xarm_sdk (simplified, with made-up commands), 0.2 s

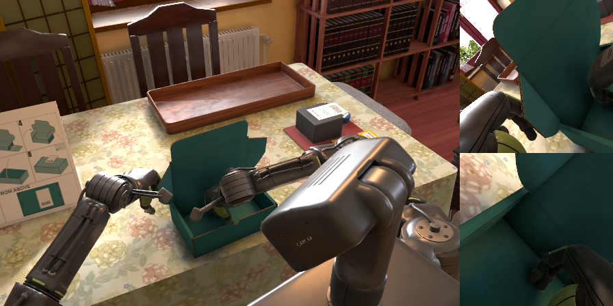R 505 -85 770, 3 -17 -99, 100 -1 3, 41, tips 13 18 125, 24 75 125, 7 74 126, -10 40 66, -21 39 59. L 550 74 883, 19 -18 -97, -71 66 -26, 28, tips 15 -26 124, 24 -69 126, 7 -68 126, -10 -40 66, -21 -39 59. Base. Camera -176 300 1544, 69 -43 -58, -55 -83 -5
right.set_servo_cartesian([504.9, -85.1, 770.5, 178.4, 9.6, 89.0])
right.set_gripper_position(366)
right.move_thumb(12.6, 18.0, 124.6)
right.move_index(24.4, 75.0, 125.3)
right.move_middle(6.6, 73.9, 125.7)
right.move_ring(-9.9, 40.2, 66.3)
right.move_little(-21.4, 38.9, 59.4)
left.set_servo_cartesian([549.8, 74.4, 883.4, -165.0, 0.0, -132.8])
left.set_gripper_position(252)
left.move_thumb(15.1, -25.5, 124.5)
left.move_index(23.6, -69.5, 125.6)
left.move_middle(6.6, -68.5, 125.6)
left.move_ring(-10.0, -40.4, 66.1)
left.move_little(-21.1, -39.5, 59.4)
base.move(0.0, 0.0, 0.0)

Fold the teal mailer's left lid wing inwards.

right.set_servo_cartesian([501.8, -87.1, 753.4, 179.8, 10.2, 89.3])
right.set_gripper_position(362)
right.move_thumb(19.3, 21.0, 124.7)
right.move_index(25.5, 79.1, 126.3)
right.move_ring(-10.0, 40.5, 66.8)
right.move_little(-20.9, 39.0, 59.1)
left.set_servo_cartesian([532.0, 53.1, 883.2, -165.2, -0.4, -129.4])
left.set_gripper_position(241)
left.move_thumb(15.4, -26.4, 123.9)
left.move_index(24.0, -67.8, 124.9)
left.move_ring(-10.0, -40.5, 66.3)
left.move_little(-20.8, -39.5, 59.4)
base.move(0.0, -0.1, 0.0)
